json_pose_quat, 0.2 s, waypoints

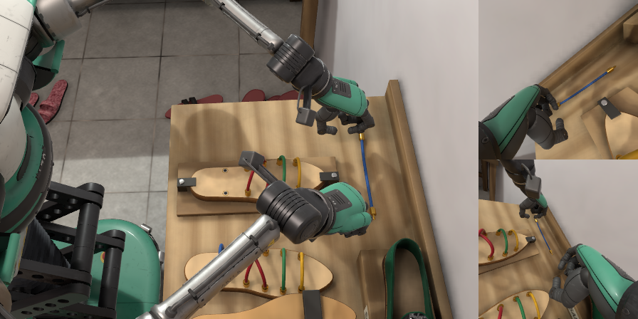R 626 -127 994, 0 0 -100, 80 60 0, 8, tips 18 31 106, 18 63 108, 6 43 74, -10 40 66, -22 39 59. L 678 105 915, 0 -1 -100, -100 -2 0, 9, tips 18 -29 105, 18 -63 107, 6 -43 74, -10 -40 66, -21 -39 59. Base. Camera 511 -521 1813, -3 54 -84, 100 0 -3
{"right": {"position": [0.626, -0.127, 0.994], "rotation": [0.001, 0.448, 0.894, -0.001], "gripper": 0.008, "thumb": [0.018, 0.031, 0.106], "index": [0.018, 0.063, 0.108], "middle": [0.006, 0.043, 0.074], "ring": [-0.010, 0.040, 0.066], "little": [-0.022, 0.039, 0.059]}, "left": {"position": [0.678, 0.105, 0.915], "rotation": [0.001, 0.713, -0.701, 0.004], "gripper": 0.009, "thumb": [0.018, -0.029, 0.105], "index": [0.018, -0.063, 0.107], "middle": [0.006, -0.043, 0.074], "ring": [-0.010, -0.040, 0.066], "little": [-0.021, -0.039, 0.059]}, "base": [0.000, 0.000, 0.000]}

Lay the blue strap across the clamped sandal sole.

{"right": {"thumb": [0.017, 0.030, 0.106], "little": [-0.021, 0.040, 0.059]}, "left": {"position": [0.698, 0.111, 0.912], "rotation": [0.001, 0.707, -0.707, 0.004], "gripper": 0.011, "thumb": [0.017, -0.028, 0.106], "index": [0.017, -0.065, 0.108], "ring": [-0.009, -0.040, 0.066], "little": [-0.021, -0.039, 0.060]}}
